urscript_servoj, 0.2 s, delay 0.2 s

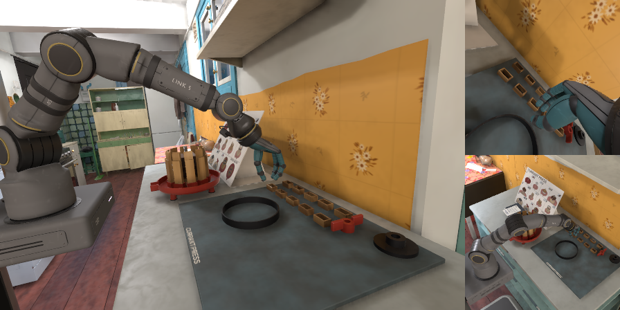R joints 40 43 34 84 -27 25 0, 617 -119 96, 0 -2 -100, 100 0 0, 18, tips 12 24 104, 18 54 105, 4 54 105. Torso joints 561. Base. Camera 357 -641 282, 29 93 -20, 95 -31 -8
servoj([0.6926, 0.7430, 0.5938, 1.4605, -0.4682, 0.4311, 0.0037])
rq_move(199)
set_thumb([0.012, 0.024, 0.104])
set_index([0.018, 0.054, 0.105])
set_middle([0.004, 0.054, 0.105])
set_torso([0.561])
set_base([0.000, 0.000, 0.0000])

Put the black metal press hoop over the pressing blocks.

servoj([0.7963, 0.9455, 0.7205, 1.3770, -0.4684, 0.4338, -0.2841])
rq_move(198)
set_index([0.018, 0.055, 0.105])
set_base([0.000, 0.000, -0.0002])
